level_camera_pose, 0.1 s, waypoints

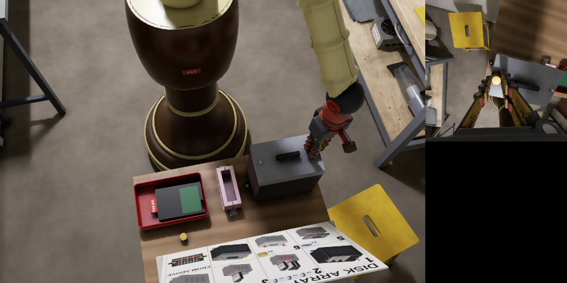R 278 1042 468, -1 100 0, -89 -1 -46, 24. Base. Camera 1260, -1 90 43, 100 2 0
R570760367499600500411499454024 B500500500

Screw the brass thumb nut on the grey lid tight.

R570760367499600500411499454018 B500499500
